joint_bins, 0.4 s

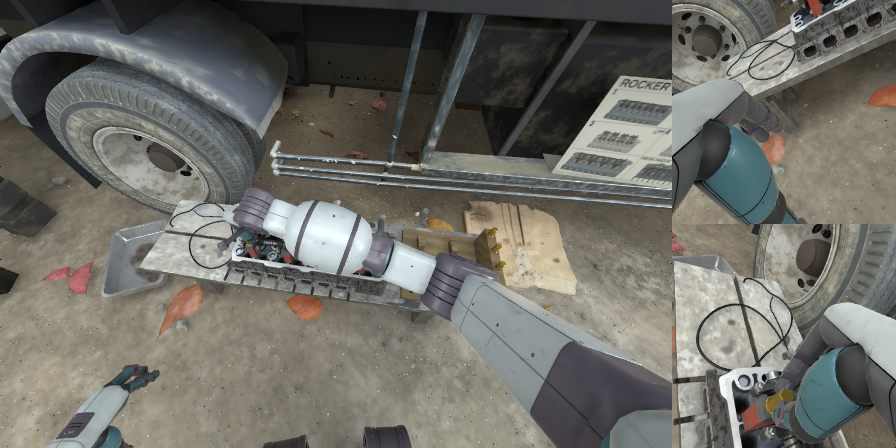R joints 77 10 -66 91 22 -66 31, 695 220 519, -1 1 -100, 79 61 0, 0, tips 18 44 152, 25 73 154, 9 56 79. L joints -28 31 25 135 30 -37 10, 282 423 493, 0 0 -100, -100 0 0, 119, tips 21 13 152, 30 -130 154, 6 -130 154. Torso joints 254. Base. Head -6 55. Camera 257 -7 1191, 57 -6 -82, -10 -100 0

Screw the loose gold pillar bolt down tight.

116 115 135 130 82 92 185 0 130 128 128 128 128 128 128 128 128 128 128 128 129 128 128 128 255 128 128 128 128 128 128 128 128 128 127 128 128 128 128 128
